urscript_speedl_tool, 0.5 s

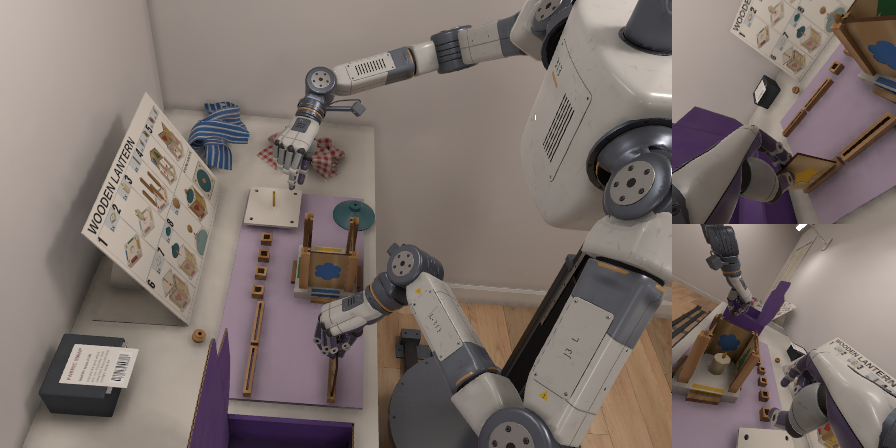R -16 845 931, -9 90 -42, -36 -42 -83, 19, tips 15 23 125, 15 71 125, 7 44 74, -10 40 66, -21 39 59. L 74 889 538, -5 95 -31, 100 3 -4, 0, tips 16 -39 124, 26 -52 126, 8 -52 124, -10 -40 62, -21 -38 54. Base. Camera 997, 6 72 69, 100 -8 0

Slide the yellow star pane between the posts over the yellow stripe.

speedl(in_tool([0.000, 0.000, 0.000, 0.00, 0.00, 0.00]), a=5) # right
rq_move(204) # right
set_thumb([0.000, 0.000, 0.000]) # right
set_index([0.000, 0.000, 0.000]) # right
set_middle([0.000, 0.000, 0.000]) # right
set_ring([0.000, 0.000, 0.000]) # right
set_little([0.000, 0.000, 0.000]) # right
speedl(in_tool([-0.009, -0.001, -0.029, 0.00, 0.00, 0.00]), a=5) # left
rq_move(255) # left
set_thumb([0.000, 0.000, 0.000]) # left
set_index([0.000, 0.000, 0.000]) # left
set_middle([0.000, 0.000, 0.000]) # left
set_ring([0.000, 0.000, 0.000]) # left
set_little([0.000, 0.000, 0.000]) # left
set_base([0.000, 0.000, 0.000])
